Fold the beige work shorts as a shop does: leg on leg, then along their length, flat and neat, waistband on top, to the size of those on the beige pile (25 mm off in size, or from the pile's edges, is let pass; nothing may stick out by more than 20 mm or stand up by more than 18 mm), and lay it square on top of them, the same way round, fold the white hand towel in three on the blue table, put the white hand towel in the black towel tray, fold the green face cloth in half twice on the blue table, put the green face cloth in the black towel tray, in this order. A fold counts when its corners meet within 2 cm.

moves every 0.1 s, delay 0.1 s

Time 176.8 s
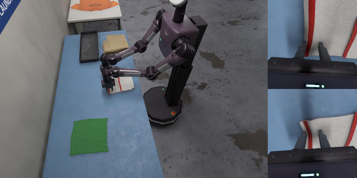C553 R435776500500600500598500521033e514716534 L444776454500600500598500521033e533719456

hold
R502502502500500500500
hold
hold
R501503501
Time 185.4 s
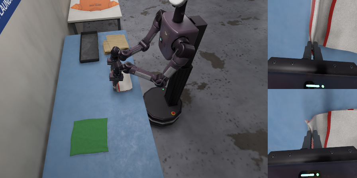C553 R447760503474597495595526519005e523728554 L457760457474596494595526519005e553732447

R521495504497500513500 L520495504497500514500
R520497504497500513500 L519497504497500514500
R519499504498500514500 L518499504497500514500
R518501503498500514500 L517501504497500513500
R517503503497500514500e543511504 L517503504498500513500
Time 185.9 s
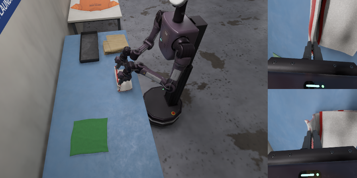C553 R457758505453588491586548517005e535734568 L466758459453587490586549517005e571736438

R516504503497500514500e550510502 L516504504498500514500
R515505504498501514500e547505507 L515505503497500514500
R514505504498501513500e539500512 L513506503497500512500
R512506503498500512500 L512507503498500511500
R511507502498500511500 L511508503498500511500e519495490
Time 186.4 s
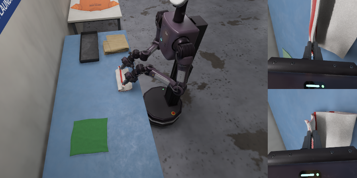C553 R466761507431571488570570514005e558738572 L475761461431571486570570514005e587735431

R511508502498500510500 L510508503498500510500
R510508502498500509500 L509508502498501509500
R509508502498500508500 L508508502498500509500
R507509502498500508500 L508509502498500508500
R507509502499500507500 L507508502498500507500
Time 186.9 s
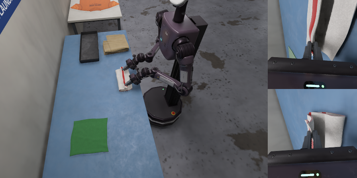C553 R471766508420558486557581511005e567736581 L479766462420558484556582511005e596733427

R506508501499499506500 L506507501499500506500
R505507501499500505500 L506507501499500505500
R505507501499500505500 L505507501499500505500
R505505501499500505500 L504506501499500505500
R503503501 L503503501
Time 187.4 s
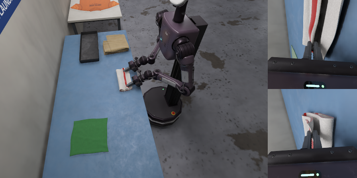C553 R474770509414549484548587509005e570734585 L482770462414549483548587509005e600732426

hold
hold
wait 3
R500500500
hold
hold
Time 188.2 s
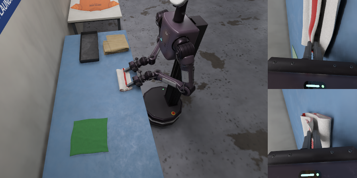C553 R474771509414548484547588509005e570734585 L483771463414547483547588509005e601731426

hold
R499496500500500500510 L499497500500500500510
R498493500500500500518 L497494500500500500519
R497493500 L497493500
R498495500500500501521 L498494500500500500521
R500496500
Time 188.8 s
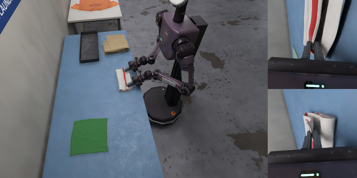C553 R473769508414548484547588509005e570734585 L482770462414548483547588509010e600732426

R501498500 L500498500
hold
hold
hold
hold
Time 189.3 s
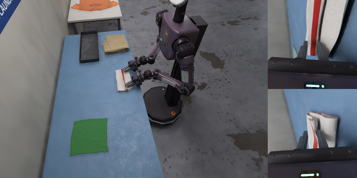C553 R472768508413548484547588509026e570734585 L481769462414548483547588509026e600732426

hold
hold
R502498500 L502498501
R503497501 L504497501
R506496501 L506496501
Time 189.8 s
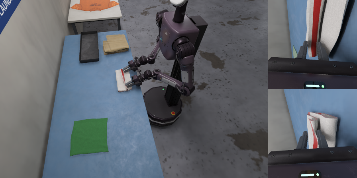C553 R472768508413548484547588509026e570734585 L481768462414548483547588509026e600732426

R509495502 L509495502
R511493503 L511493502
R513492503 L513492503e505497496
R514491502 L514491503
R514491503 L514491503
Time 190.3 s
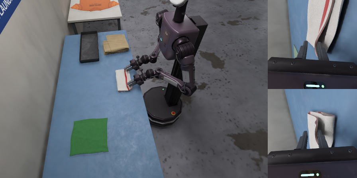C553 R477765509413548484547588509026e573733586 L486765463414548483547588509026e603730425

R509494502 L509495502
hold
hold
L500499500
R501499500500500500496 L501499500500500500496
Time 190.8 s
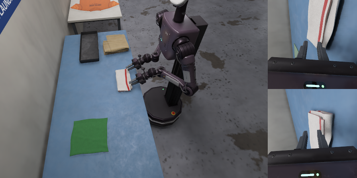C553 R481763510413548484547588509026e575732587 L490763464414548483547588509026e605730425

R500498500500500498500 L501498501500500498500
R499498500501500495490 L500497501501500495490
R497497499501500493500 L499496500501500493500
R496497499501500491493 L499496500501500492489
R496497499502500490500 L499496500502500491500
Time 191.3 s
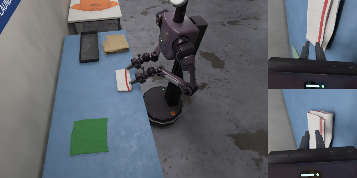C553 R480762510417553485552585510016e574733585 L489762464417554484553584510016e604730426

R497497499502500490500 L500497500502500490500
R499497499501500494500e482503499 L500498500502500494500
Re469500514 L500499500501500498500
Re464498519
Re463497517
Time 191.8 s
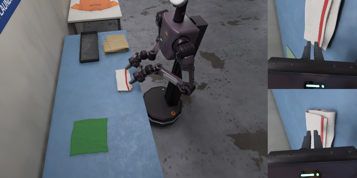C553 R478761509425564486563577512007e566735583 L489761464425564486563577512009e601732428

Re463495515 L501499501
Re464493512
Re454489514
R499500501500500500500e460489510
Re465489506
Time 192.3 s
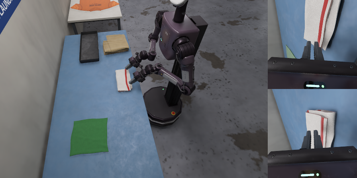C553 R478761509424564486563577512007e546731591 L489761464425564486563577512009e601732428

Re466488504
R500499500501500497493e469488502 L501499500500500498492
R499500500501500492500e478490501 L501500500501500493500
R498501499502500488500 L501501500502500489500
R499502498503499487500 L502502500503500487500e481505505
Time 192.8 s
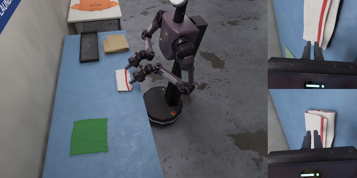C553 R478761509428568486567573512007e530726593 L489761464428568486567574513009e600733429

R500502498502499486500 L503503499503500486500
R500502499502500486500 L504504500503500485500
R501503500503500486500 L504505501503500486500
R500504499503500486500 L503505500503500486500
R501505500503500486500 L503506500502500486500e472495486
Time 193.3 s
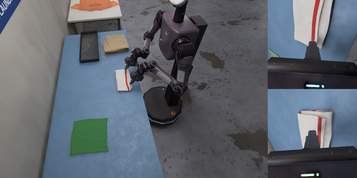C553 R477763508449585490584552516000e537730589 L490763464448585490583553516000e587735430

R501505500503500486500 L503505499502500486500
R501505499502500487500 L504505499503500487500
R501505499502500488500 L503504501503500488500
R502505500502500488500 L503505501502500489500
R501505500502500488500 L502505500502500489500
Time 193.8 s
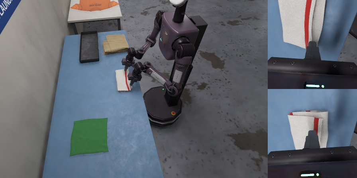C553 R477767508473596494594528518000e540734577 L491767464471596495594529518000e576733427

R500505500502500490500 L502505500502500490500
R500505500502500491500 L502504501502500492500
R501504500502500492500 L502504501501500493500
R502503500502500493500 L502503501501500494500
R502502500501500495500 L502502500501500495500
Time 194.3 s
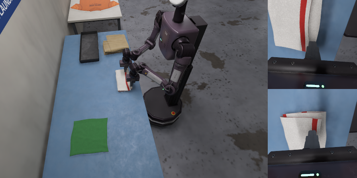C553 R477769508491600498598510518000e539735569 L492770464487599498597513519000e571734430

hold
hold
hold
R501501501 L501501501
R501504501 L501504501
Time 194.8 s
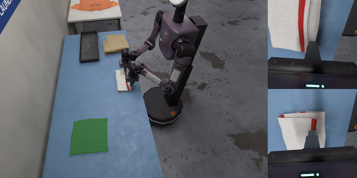C553 R477770508497600499598504519000e538735567 L492771464493600499598507519000e570734431

R501507501 L501505500
R501507500 L502505500
R502506500
R502502500
L501500501
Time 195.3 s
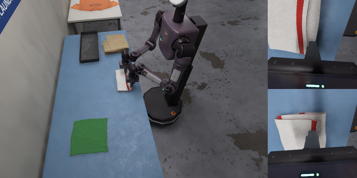C553 R477774508497600499598504519000e540736567 L493773464493600499598507519000e571734432

L501501501
R501501501 L501502500
L500502500
hold
R500500500 L501501500
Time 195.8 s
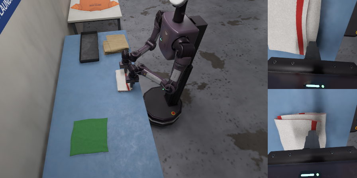C553 R477774508496600499598504519000e540736567 L492774464493600499598507519000e571735433

R500501500 L501502500
R501501500
R501501501 L501501500
R501501502 L501501500
R501501503 L500502501
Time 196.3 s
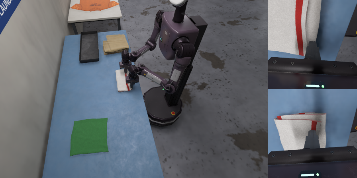C553 R477774508496600499598504519000e540736566 L492775464493600498598507519000e572735434

R501501504
R501501504 L501501500
R500501504 L501501500
R500501505
R501501505
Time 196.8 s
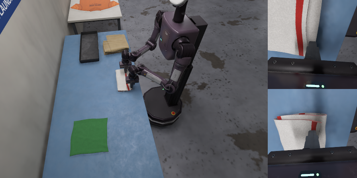C553 R477774509496600499598504519000e541736567 L492776464493600499598507519000e572735435

R501501504
R501501504 L501501500
R501501505
R501501505
R501502504
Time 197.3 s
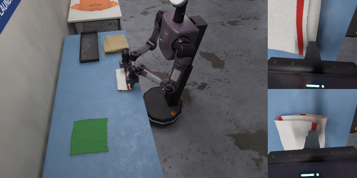C553 R477774511496600499598504519000e542736568 L492776464493600499598507519000e572735435

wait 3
R501500501
R501500502
hold
R501500503 L501501500
hold
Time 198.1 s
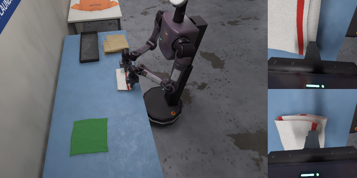C553 R477774511496600499598504519000e542736568 L492776464493600499598507519000e572735435

R500500502
hold
R501499502
hold
R500499501
hold
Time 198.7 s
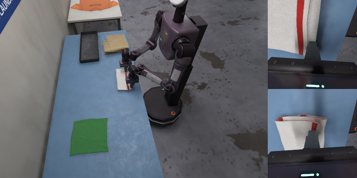C553 R477774512496600499598504519000e542736569 L492776464493600499598507519000e572735435

R501499501
R501499501
R501498501
hold
hold
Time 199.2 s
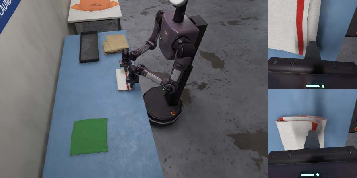C553 R477774512496600499598504519000e542736569 L492776464493600499598507519000e572735435

R500499500
R500498500
R501495500
R502492500
R501491500
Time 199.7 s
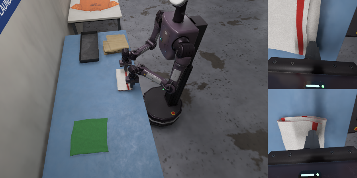C553 R477772512496600499598504519000e541736569 L492776464493600499598507519000e572735435

R501492500
R501492500
R501492500
hold
R501498501
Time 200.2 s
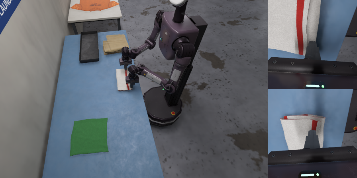C553 R477768512496600499598504519000e539735571 L492776464493600499598507519000e572735435

hold
hold
L501495500
L501491500500500500510
L500493499500500501507
L499496499500500502515
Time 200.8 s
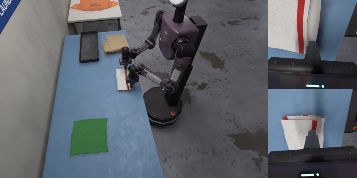C553 R477768512496600499598504519000e539735571 L492774464493600498598507519000e571735433

L498497498499500502500
L496498496499500503525
L495499495500500504500
L496499497500500503500
L499501498499500502500
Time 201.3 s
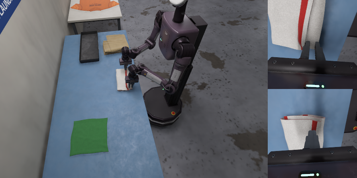C553 R477768512496600499598504519000e539735571 L490773462489599498598512519014e572735433

L501503500
hold
L500500500
L500500500
hold
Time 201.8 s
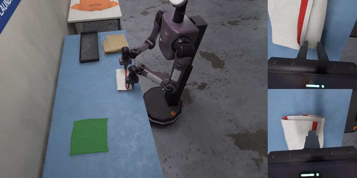C553 R478768512496600499598504519000e539735571 L490774462486599497597514519025e573735434

hold
L502496501
L503494501
L502492500
L502492500
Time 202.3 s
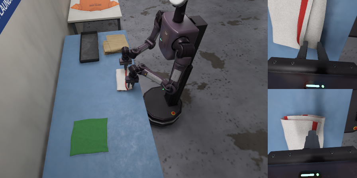C553 R477768512496600499598504519000e539735571 L490772462486599497597514518025e573735433

L501491500501500500500
L500491500
L500492500
L500494500
L500496500
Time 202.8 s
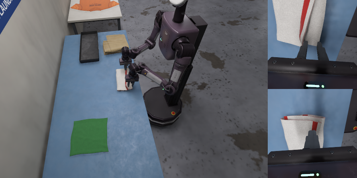C553 R477768512496600499598504519000e539735571 L490768462486599498597514519025e571734430

hold
L501499501
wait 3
L500500500499500504500
L500501500498500509497
L500502500497500511500
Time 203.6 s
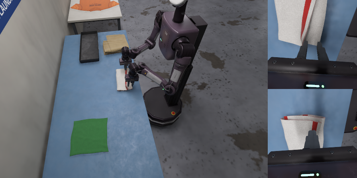C553 R477768512496600499598504519000e539735571 L490767462484599497597516519025e571734430

L500502500497500512495
L499502500498500513500
L498502501498500513500
L499502501497500513500
L499501500496500514496
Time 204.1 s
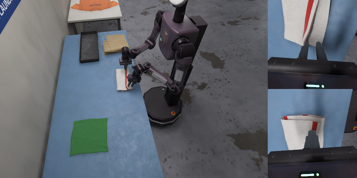C553 R478768512496600499598504519000e539735571 L489769462462592494591538517020e584736436

L499501499496500514500
L499501499497499515500
L499501499497499515500
L498500500497500515497
L498500500497501514500
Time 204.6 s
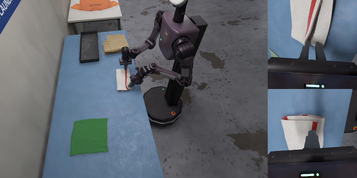C553 R478768512496600499598504519000e539735571 L488770461440579488577562515016e605735452

L499501500498500514500
L500501500498500513500
L500500501498500512500
L500499501498500511500
L500500501498501510500
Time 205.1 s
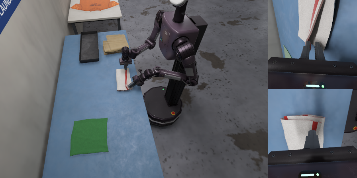C553 R477768512496600499598504519000e539735571 L487770461422561485560580511013e615731450

L500500500499501506500
L501500500500500502500
hold
hold
hold
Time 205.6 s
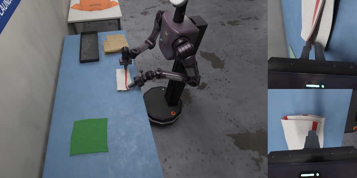C553 R477768512496600499598504519000e539735571 L487770461417553484552585510013e617730448

L502499500
L503499500
L504500500
L504500501
L505499502500500499500
L507499502
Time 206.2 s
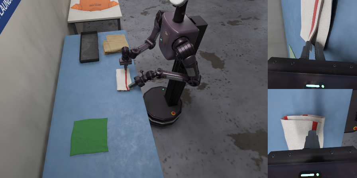C553 R478768512496600499598504519000e539735571 L488771461417553484552585510013e618730448

L508498502500500498500
L509497501500500497500
L507496501501499495500
L504496501501499494503
L502494502502500491500
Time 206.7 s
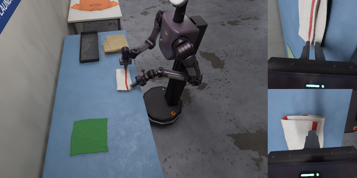C553 R478768512496600499598504519000e539735571 L491770462419557484556582510013e620728449

L502492501502500489505
L502491501502500488500
L502492502502500488508
L501493501503500487500
L500495500503500487500
